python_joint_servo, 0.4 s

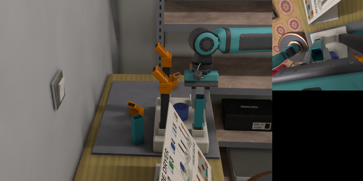R joints 2 -13 101 10 90 101, 526 17 191, 4 17 -99, 97 -23 0, 28. Base. Camera 892 1083 873, -12 -86 -49, -99 15 -2
arm.servo_j([0.044, -0.232, 1.769, 0.169, 1.565, 1.759])
arm.gripper.move(0.028)
base.move(0.000, 0.000, 0.000)

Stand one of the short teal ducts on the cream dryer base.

arm.servo_j([0.047, -0.234, 1.791, 0.178, 1.546, 1.753])
arm.gripper.move(0.023)
